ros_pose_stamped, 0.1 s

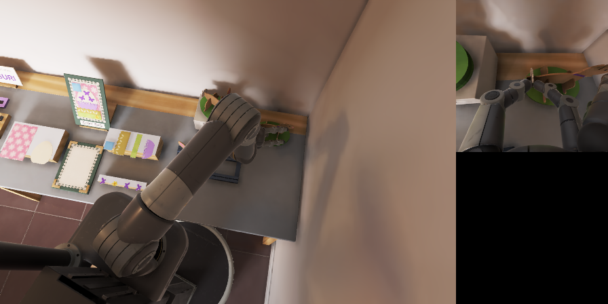R 705 -80 89, 72 8 -69, 17 -98 7, 3, tips 0 -13 175, 30 127 155, 0 13 178, -30 125 157. Base. Camera 114 -244 1308, 33 17 -93, 46 -89 0
pose: {position: {x: 0.7052, y: -0.0800, z: 0.0887}, orientation: {x: -0.915, y: -0.095, z: -0.393, w: 0.001}}
gripper: {position: 0.0033}
thumb: {thumb_x: 0.0000, thumb_y: -0.0135, thumb_z: 0.1753}
index: {index_x: 0.0303, index_y: 0.1266, index_z: 0.1551}
middle: {middle_x: 0.0000, middle_y: 0.0131, middle_z: 0.1776}
ring: {ring_x: -0.0303, ring_y: 0.1248, ring_z: 0.1567}
base: {forward: 0.0000, left: 0.0000, turn_left: 0.000}

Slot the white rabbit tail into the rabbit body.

pose: {position: {x: 0.7021, y: -0.0805, z: 0.0926}, orientation: {x: -0.915, y: -0.095, z: -0.393, w: 0.001}}
gripper: {position: 0.0249}
thumb: {thumb_x: 0.0000, thumb_y: -0.0255, thumb_z: 0.1753}
index: {index_x: 0.0303, index_y: 0.1256, index_z: 0.1561}
middle: {middle_x: 0.0000, middle_y: 0.0234, middle_z: 0.1777}
ring: {ring_x: -0.0303, ring_y: 0.1250, ring_z: 0.1565}
